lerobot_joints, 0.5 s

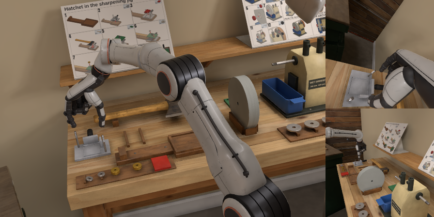R joints 52 40 59 12 70 -78, 603 -518 104, -1 1 -100, 100 -7 -1, 58, tips 22 12 177, 22 121 178, 9 62 105, -14 57 94, -30 55 85. Torso joints 357. Base. Camera 142 664 743, 13 -88 -45, -99 -10 -10
{"j1.pos": 52.3, "j2.pos": 40.3, "j3.pos": 58.6, "j4.pos": 12.3, "j5.pos": 69.5, "j6.pos": -78.5, "grip.pos": 43, "thumb_x.pos": 21.6, "thumb_y.pos": 12.0, "thumb_z.pos": 176.8, "index_x.pos": 21.7, "index_y.pos": 120.8, "index_z.pos": 178.3, "middle_x.pos": 8.6, "middle_y.pos": 61.9, "middle_z.pos": 105.4, "ring_x.pos": -13.6, "ring_y.pos": 57.3, "ring_z.pos": 94.0, "little_x.pos": -29.8, "little_y.pos": 55.2, "little_z.pos": 84.6, "t1.pos": 356.9, "forward.pos": 0.0, "left.pos": 0.0, "turn_left.pos": 0.0}

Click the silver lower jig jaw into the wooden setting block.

{"j1.pos": 52.5, "j2.pos": 39.5, "j3.pos": 65.1, "j4.pos": 16.3, "j5.pos": 63.4, "j6.pos": -80.5, "grip.pos": 43, "thumb_x.pos": 21.4, "thumb_y.pos": 11.2, "thumb_z.pos": 176.3, "index_x.pos": 21.7, "index_y.pos": 120.4, "index_z.pos": 178.3, "middle_x.pos": 8.6, "middle_y.pos": 61.9, "middle_z.pos": 105.9, "ring_x.pos": -13.7, "ring_y.pos": 57.2, "ring_z.pos": 93.9, "little_x.pos": -30.0, "little_y.pos": 55.0, "little_z.pos": 84.5, "t1.pos": 356.9, "forward.pos": 0.1, "left.pos": 0.2, "turn_left.pos": 0.0}
